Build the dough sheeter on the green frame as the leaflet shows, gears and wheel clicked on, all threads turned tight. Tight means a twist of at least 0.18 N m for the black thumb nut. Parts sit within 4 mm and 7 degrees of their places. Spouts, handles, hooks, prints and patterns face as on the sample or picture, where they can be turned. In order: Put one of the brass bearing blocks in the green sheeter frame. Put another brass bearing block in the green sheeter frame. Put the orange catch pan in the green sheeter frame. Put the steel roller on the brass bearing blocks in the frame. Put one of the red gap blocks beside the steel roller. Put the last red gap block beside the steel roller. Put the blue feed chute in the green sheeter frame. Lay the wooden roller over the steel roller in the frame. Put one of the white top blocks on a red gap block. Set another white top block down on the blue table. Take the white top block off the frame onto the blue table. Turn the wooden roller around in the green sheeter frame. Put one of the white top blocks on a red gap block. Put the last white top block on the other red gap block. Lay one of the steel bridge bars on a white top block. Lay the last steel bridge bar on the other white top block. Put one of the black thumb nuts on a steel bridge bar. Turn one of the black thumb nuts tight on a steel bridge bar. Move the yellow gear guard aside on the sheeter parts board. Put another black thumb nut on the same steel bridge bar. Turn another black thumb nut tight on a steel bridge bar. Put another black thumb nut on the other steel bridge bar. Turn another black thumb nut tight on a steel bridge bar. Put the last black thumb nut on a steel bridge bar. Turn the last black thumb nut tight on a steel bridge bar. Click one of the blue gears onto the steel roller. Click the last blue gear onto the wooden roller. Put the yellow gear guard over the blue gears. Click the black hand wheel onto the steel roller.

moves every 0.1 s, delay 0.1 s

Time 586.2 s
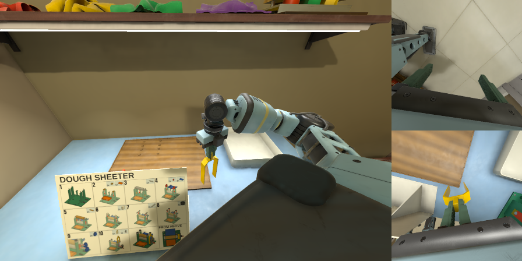C536 R517601345500600500584500554010e590563337 L436761182501600500417501444110e444630169

R509499491500493500500
R504499496500496499500
hold
hold
B500500499
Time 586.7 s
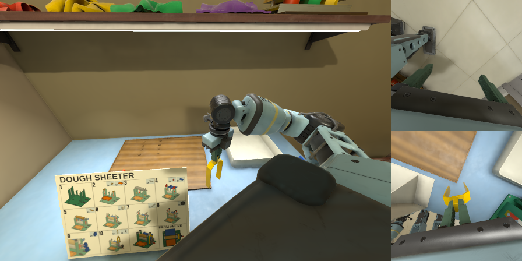C536 R521600342501600500578500562010e595562335 L436761182501600500417501444110e444630169

B499500492
B497500480
B495500465
B493500452
B491500441
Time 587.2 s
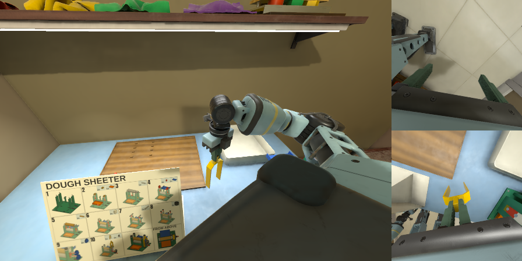C536 R521600342501600500578500562010e593562337 L436761182501600500417501444110e445630168

B490500434
B490500429
B490500428
B490500430
B491500435
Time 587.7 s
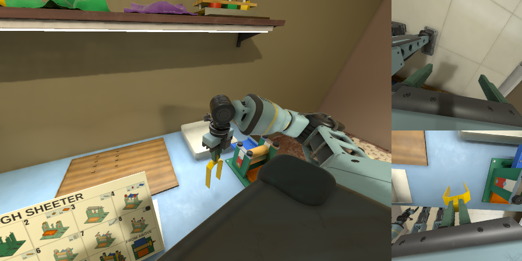C536 R520600342500600500578500562010e592562338 L436761182501600500417501444110e445630168

B492501443
B493501454
B495500466
B498500480
hold
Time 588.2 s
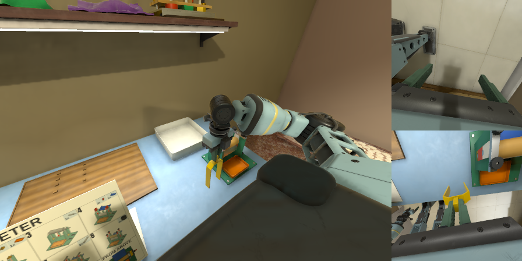C536 R520600342500600500578500562010e594562336 L436761182501600500417501444110e444630169

hold
hold
hold
hold
hold
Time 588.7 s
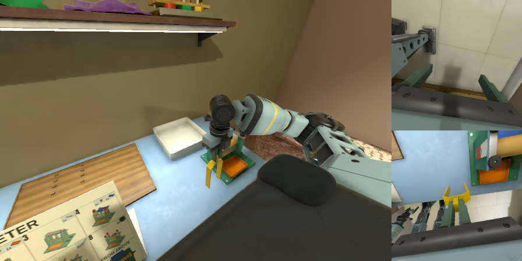C536 R520600342501600500578500562010e595562335 L436761182501600500417501444110e444630169

hold
R504496503500497500500
R511493507500494500500
R522493514500490500500
R531495521500486500500
R537497524500483500500
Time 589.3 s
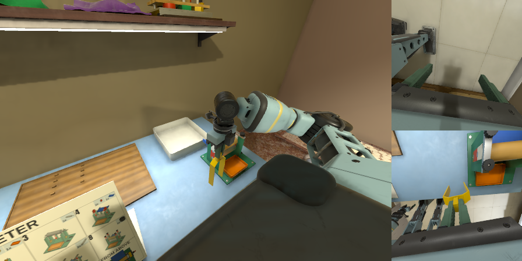C536 R526598345501600500572500569010e599560333 L436761182501600500417501444110e444630169

R539498525500482500500
R539498526500482500500
R539498527500482500500
R539498526500482500500
R539498526500482500500
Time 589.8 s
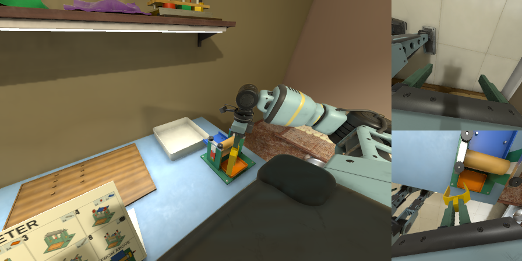C536 R547596359500600500546500589010e613553322 L436761182501600500417501444110e444630169

R539498526500482500500
R539499527501482500500
R538499528501482500500
R538500529500482500500
R536501531500482500500
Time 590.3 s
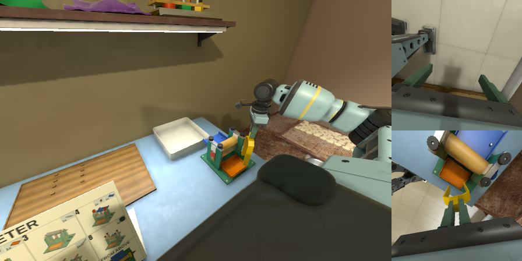C536 R568595374500600500514500599010e618549316 L436761182501600500417501444110e444630169

R534503533501481499500
R529506535501482499500
R522509537500483499500
R511512537500483500500
R501514537501484500500e472511525
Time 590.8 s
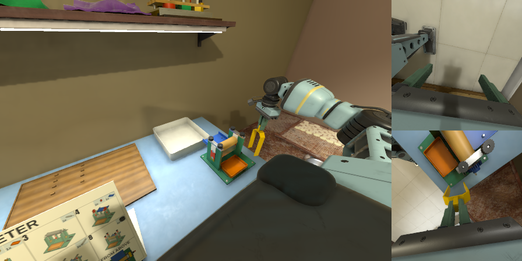C536 R585598392500600499480501598010e614553321 L436761182501600500417501444110e444630169

R491513538501484499500
R483510538501483499500
R477507530501485499500
R476502520501488499500
R484504510501491500500
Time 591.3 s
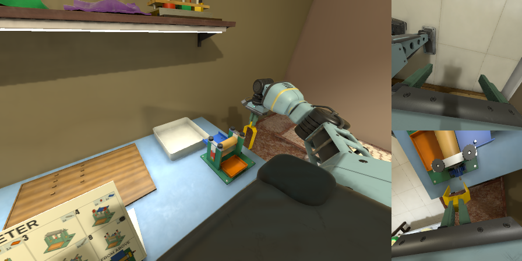C536 R581604411500600499452500588010e594558336 L436761182501600500417501444110e444630169

R493508503500494500500
R498508501
R499505501
R499502500
hold
